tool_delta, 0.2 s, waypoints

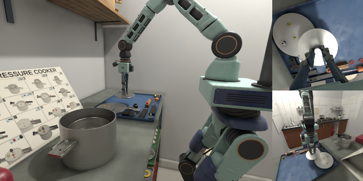R -67 217 895, -1 100 0, 26 0 97, 22. Base. Camera 1124, 0 23 97, 100 -2 0

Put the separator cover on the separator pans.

R498439484501499500478
